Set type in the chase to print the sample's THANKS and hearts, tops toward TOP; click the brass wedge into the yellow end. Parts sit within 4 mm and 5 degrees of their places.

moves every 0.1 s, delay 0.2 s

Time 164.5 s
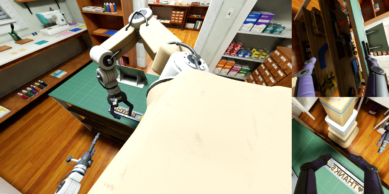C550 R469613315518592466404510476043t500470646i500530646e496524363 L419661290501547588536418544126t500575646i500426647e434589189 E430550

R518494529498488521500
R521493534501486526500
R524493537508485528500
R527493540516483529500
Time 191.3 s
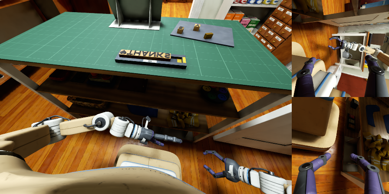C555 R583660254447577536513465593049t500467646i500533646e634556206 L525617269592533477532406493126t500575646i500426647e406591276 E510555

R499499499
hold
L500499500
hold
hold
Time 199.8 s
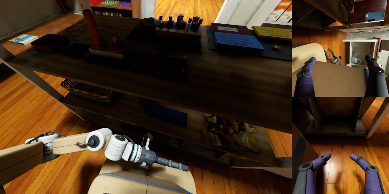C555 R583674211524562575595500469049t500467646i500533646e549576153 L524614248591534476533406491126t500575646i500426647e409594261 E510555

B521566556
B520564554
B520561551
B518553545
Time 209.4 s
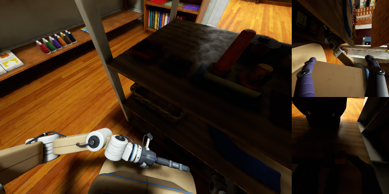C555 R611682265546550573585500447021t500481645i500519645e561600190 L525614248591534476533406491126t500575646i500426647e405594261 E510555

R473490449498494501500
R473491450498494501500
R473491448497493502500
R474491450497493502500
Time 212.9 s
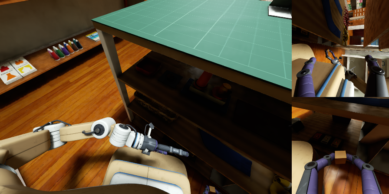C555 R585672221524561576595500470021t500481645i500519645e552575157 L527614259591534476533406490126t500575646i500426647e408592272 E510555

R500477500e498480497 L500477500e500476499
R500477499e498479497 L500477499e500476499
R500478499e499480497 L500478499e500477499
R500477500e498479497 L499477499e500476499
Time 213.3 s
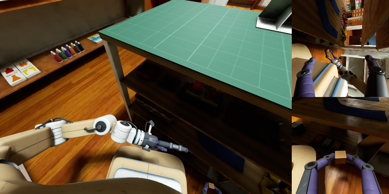C555 R586673225524561576595500470021t500481645i500519645e552576159 L527614263591534476533406490126t500575646i500426647e408592274 E510555

R500477500e498479497 L499477500e500476499
R500478499e499480497 L500478500e500476499
R499479499e499480498 L500479499e500477499
R499476500e498479497 L500476499e500476499
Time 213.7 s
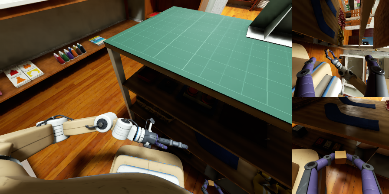C555 R586673227524561576595500470021t500481645i500519645e552576160 L528614265591534476533406490126t500575646i500426647e409590277 E510555

R500476500e498479497 L500476499e500476499
R500478500e499480498 L500478499e500477499
R500480499e499481498 L500480499e500477499
R499478499e498480498 L499478500e500477500
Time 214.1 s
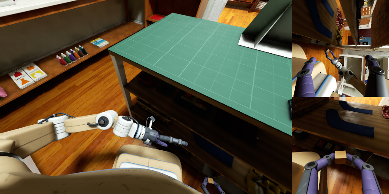C555 R587673230524561576595500470021t500481645i500519645e552578162 L528614268591534476533406490126t500575646i500426647e409590279 E510555

R499477499e498479498 L499477500e500477499
R500476499e498479498 L500476499e500476499
R500478499e499479498 L500478499e500476499
R500479499e499480498 L500479499e500477499
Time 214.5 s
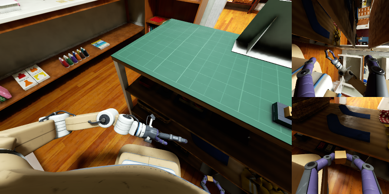C555 R587673232524561576595500470021t500481645i500519645e552578164 L528615270591534476533406490126t500575646i500426647e410590281 E510555

R500478500e499479498 L500478499e500477499
R500477500e499479498 L500477499e500476499
R500477499499500500500e498479498 L499477499e500477499
R500477499e498479498 L499477499e500477499
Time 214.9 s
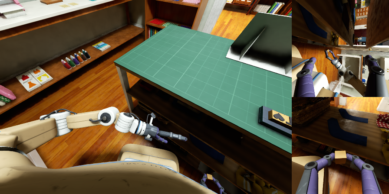C555 R588674234524561576595500470021t500481645i500519645e552579165 L529615272591534476533406490126t500575646i500426647e410589283 E510555

R500478499e499480499 L500478499e500478499
R500478499e499480499 L500478500e500477499
R500477499e499479499 L500477499e500477500
R499478499e499480499 L500478499499500500500e500477500
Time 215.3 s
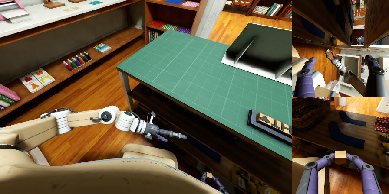C555 R588674236524562575595500470021t500481645i500519645e552580166 L529615274591534476533406490126t500575646i500426647e410589284 E510555

R499477499e499479499 L500477499e500477500
R500479500e499480500 L500479499e500478499
R500481500e500482501 L499481500e500478499
R500483499e501483502 L500483500e500478498
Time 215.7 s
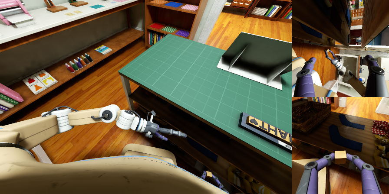C555 R588674237524561575595500470021t500481645i500519645e551580167 L530616275591534476533406491126t500575646i500426647e411588285 E510555

R500487499e500487502 L500487499e500483498
R500491499e499492501 L500491498e500490499
R500494499e499495499 L499495499e500495500
hold
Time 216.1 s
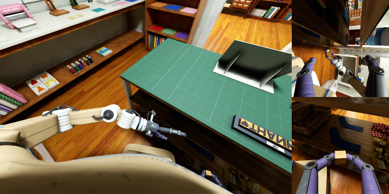C555 R588676238524561575595500470021t500481645i500519645e552582169 L530618277591534476533406491126t500575646i500426647e411588286 E510555

hold
hold
hold
R499497500 L500496500
R499493500e498495500 L500492500e500494501
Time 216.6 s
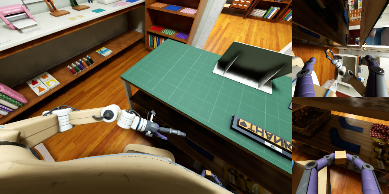C555 R588676238524562575595500470021t500481645i500519645e552582169 L530618277591534476533406491126t500575646i500426647e411588286 E510555

R500488500e498490501 L500488499e500488500
R500484500e499486501 L500484499e500483500
R500480500e499482500 L500480499e500480500
R500476499e498479499 L500476500e500477501
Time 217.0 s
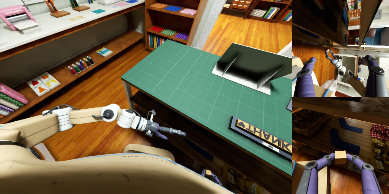C555 R588676239524561575595500470021t500481645i500519645e551582169 L530617277591534476533406491126t500575646i500426647e411588287 E510555

R500472499e497476498 L499472500e499475501
R500472500e497476498 L499472499e499475501
R500474500e498477498 L500474499e500476501
R500477500e499479499 L500476499e500477501
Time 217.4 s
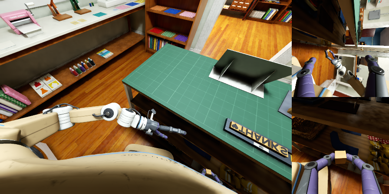C555 R589675240524562575595500470021t500481645i500519645e550582170 L530616278591534476533406491126t500575646i500426647e411587288 E510555

R499479499e500480500 L500479499e500479500
R499478499e499480500 L500479499e500479499
R500479499e500480500 L500479499e500479499
R500478500e500479500 L499477500e500478500
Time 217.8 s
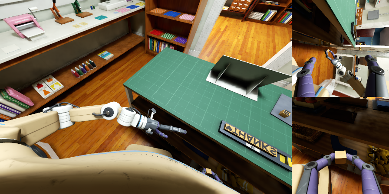C555 R589674240524562575595500470021t500481645i500519645e550583170 L530616279591534476533406491126t500575646i500426647e411588289 E510555

R500478500e500480500 L499478500e500478500
R499477499e499479500 L500478499e500478500
R499478499e499479500 L500478499e500478500
R500477499e499478500 L500476499e500477500
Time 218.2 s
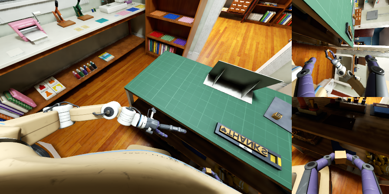C555 R589674241524561575595500470021t500481645i500519645e550583171 L530616280591534476533406491126t500575646i500426647e411587289 E510555

R500478500e500479500 L500478500e500478500
R500477500e499479500 L500477500e500478500
R500478499e500480500 L500478499e500479500
R500478499e499479500 L499478499e500478500
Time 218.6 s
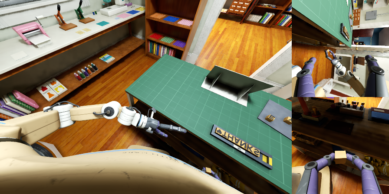C555 R589674241524561575595500470021t500481645i500519645e549582171 L530616280591534476533406491126t500575646i500426647e412586290 E510555

R500478499e500479500 L499478499e500478500
R500477500e500479500 L500477500e500478500
R500478500e500479500 L500478499e500478500
R500478499e499479501 L500478499e500478500
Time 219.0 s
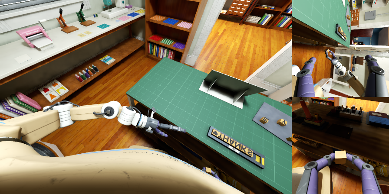C555 R589674242524561575595500470021t500481645i500519645e549583172 L530616280591534476533406491126t500575646i500426647e412587290 E510555

R500477499e499478500 L500477499e500477500
R500477499e499478500 L500477500e500478500
R499477500e499479500 L500477499e500478500
R499478500e500479501 L499478499e500478500
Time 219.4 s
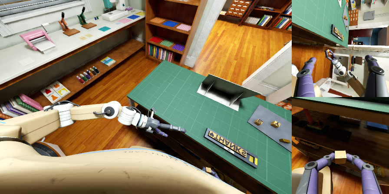C555 R589674242524562575595500470021t500481645i500519645e549583172 L530616280591534476533406491126t500575646i500426647e412587290 E510555

R500482500e502481502 L499481499e500479499
R500487499e502485503 L499487499e500483499
R500492499e500491502 L500492499e501490499
hold
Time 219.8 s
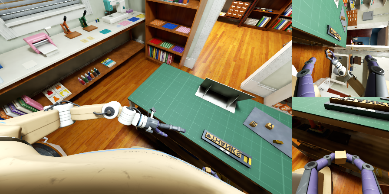C555 R589676242524561575595500470021t500481645i500519645e549584172 L530617280591534476533406491126t500575646i500426647e412587290 E510555

hold
hold
B499498500
B495490500
R500498499 B489479500
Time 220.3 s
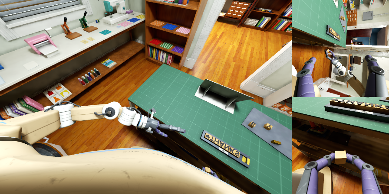C555 R589676242524561575595500470021t500481645i500519645e549584173 L530618280591534476533406491126t500575646i500426647e412586290 E510555

B484470500
B480463499
B477458499
B476455499
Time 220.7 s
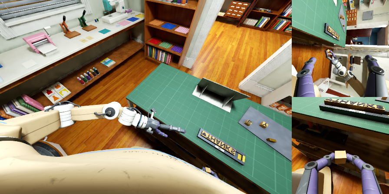C555 R590676241524562575595500470021t500481645i500519645e551583172 L531618280591534476533406491126t500575646i500426647e413586289 E510555

B478458499
R499499501 B479461499
B483469500
B488478500
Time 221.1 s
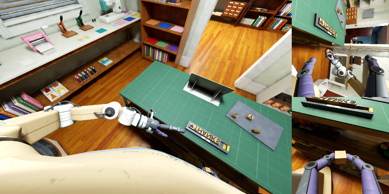C555 R589676242524561575595500470021t500481645i500519645e549583173 L530618280591534476533406491126t500575646i500426647e411586291 E510555

B494488500
hold
hold
hold
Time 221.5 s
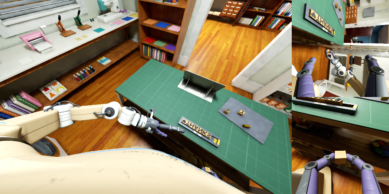C555 R588676242524561575595500470021t500481645i500519645e548583174 L530618281591534476533406491126t500575646i500426647e410586291 E510555

hold
hold
hold
hold
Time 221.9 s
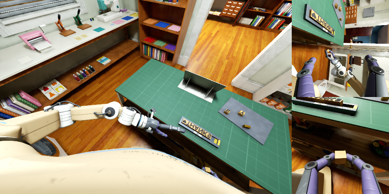C555 R589676242524561575595500470021t500481645i500519645e550583173 L530618280591534476533406491126t500575646i500426647e412586290 E510555

R500497500
R500495499499500500500
R502489499497502501500t500526488i500467484
R504482500496503502500
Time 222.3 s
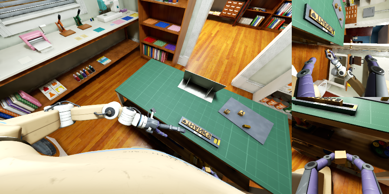C555 R589676242524561575595500470021t500481645i500519645e549583173 L530618280591534476533406491126t500575646i500426647e412586290 E510555

R508472500494505502500e491483487
R513465501492507502500e494480484
R520462503494511502500t500523489i500467485e498482485
R526463505497514502500e498489492
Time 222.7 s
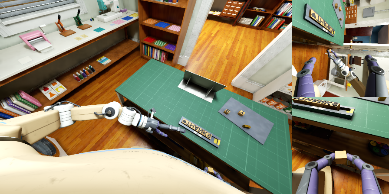C555 R591669242525567570594500466021t500482645i500520646e546579170 L530618280591534476533406491126t500575646i500426647e412586290 E510555

R534466509500518501500t500522490i500468486e500498499
R541470512501522499500i500469486e501508506
R547478515502524498500t500521490e502520516
R549487517503524497500t500520491i500470487e507528523
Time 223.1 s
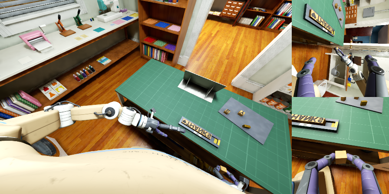C555 R602655244536572560586501448021t500482645i500520646e545574166 L530618280591534476533406491126t500575646i500426647e412586290 E510555

R550494519504525496500e509535534
R551499521504525495500i500471487e513538541
R550503521504524494500e512538549
R546505520504521492500e510533554
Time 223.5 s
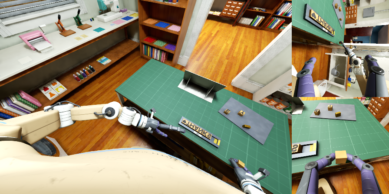C555 R623648250556568547563501422022t500482645i500520646e549584174 L530618280591534476533406491126t500575646i500426647e412586290 E510555

R538507516503516492500
R527509512502510492500
R518514507502505494500
R510516504501502495500
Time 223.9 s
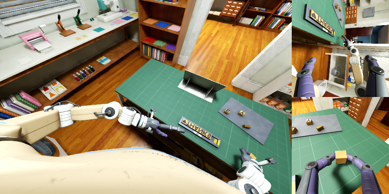C555 R640650257572561533540502409022t500482645i500520646e554597193 L530618280591534476533406491126t500575646i500426647e412586290 E510555

R505511501501501497500
R501505501
hold
hold
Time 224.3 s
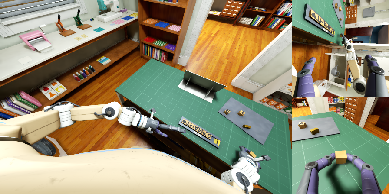C555 R648656260579554529534502406022t500482645i500520646e557600200 L530618280591534476533406491126t500575646i500426647e412586290 E510555

hold
R500499499
hold
R500501499t500519492
R499502499
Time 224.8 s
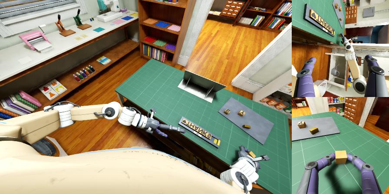C555 R648657260579554529534502406022t500482645i500520646e557600200 L530618280591534476533406491126t500575646i500426647e412586290 E510555

R499503499
R499503499
R499502499
R500501499
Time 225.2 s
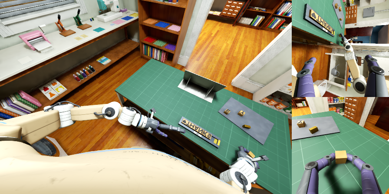C555 R648658260579554529534502406022t500481645i500520646e557601200 L530618280591534476533406491126t500575646i500426647e412586290 E510555

R500501500
R500502500
R499501499
R500498499
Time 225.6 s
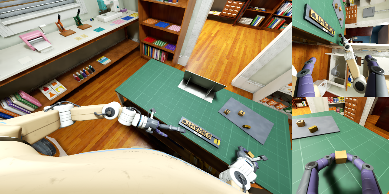C555 R648659261579554529534502406022t500481645i500520646e557601201 L530618280591534476533406491126t500575646i500426647e412586290 E510555

hold
R500499499
hold
hold
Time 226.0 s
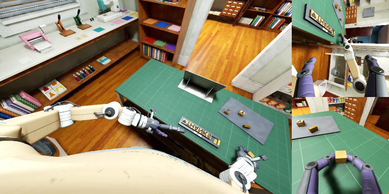C555 R648659261579554529534502406022t500481645i500520646e557601201 L530618280591534476533406491126t500575646i500426647e412586290 E510555

R499499499
Rt500513495i500481493
Rt500503499i500495499
Rt500498500i500501500
Rt500497500i500503500
Rt500494500i500507500
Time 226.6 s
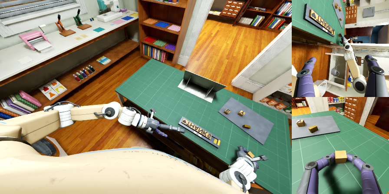C555 R648659261579554529534502406022t500481645i500520646e557601201 L530618280591534476533406491126t500575646i500426647e412586290 E510555

Rt500488500i500512499
Ri500510500
Rt500494501i500506500
hold
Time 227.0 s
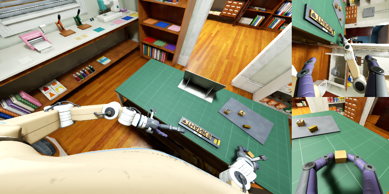C555 R648659260579554529534502406036t500474645i500527647e557601201 L530618280591534476533406491126t500575646i500426647e412586290 E510555

hold
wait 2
R499498499500499499500
R500498498499496499500
R500498498498493500500
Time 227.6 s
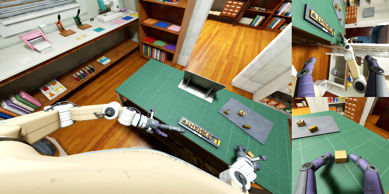C555 R648659261579554529534502406048t500468646i500532647e557601201 L530618280591534476533406491126t500575646i500426647e412586290 E510555

R500497498498495503500
R500497499497498507500
R500497501495500511500
R501496501494500514500
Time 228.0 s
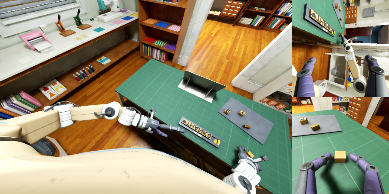C555 R648659260576556533540500408048t500468646i500532647e559600198 L530618280591534476533406491126t500575646i500426647e412586290 E510555

R502496501493500517500
R502496500491500520500
R503496500490500522500
R504495500490500523500
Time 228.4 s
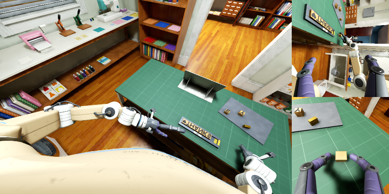C555 R648658261562574527540500408048t500468646i500532647e564600198 L530618280591534476533406491126t500575646i500426647e412586290 E510555

R504496500490500523500
R503498500490500523500
R502499501490500523500
R502499502490500524500
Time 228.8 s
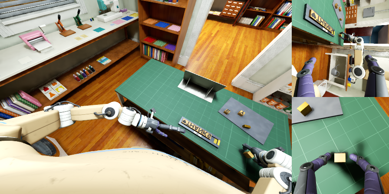C555 R649658261535592515540500408048t500468646i500532647e572603210 L530618280591534476533406491126t500575646i500426647e411586290 E510555

R502499502490500524500
R502499502490500523500
R503500501490500522500
R503500501490500521500
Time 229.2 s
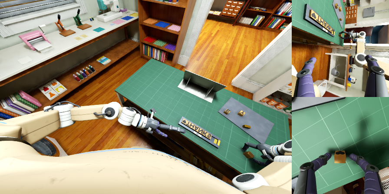C555 R649659261507600503540500409048t500468646i500532647e585601229 L530618280591534476533406491126t500575646i500426647e411586289 E510555

R502500501492500518500
R501499500494500514500
R500499500495500510500
R499499499497500507500
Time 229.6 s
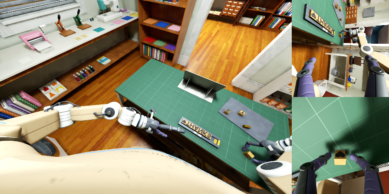C555 R650660261475596489541500409048t500468646i500532647e603592237 L530618280591534476533406491126t500575646i500426647e411586289 E510555

R499498499
R499498499500500501500
hold
hold
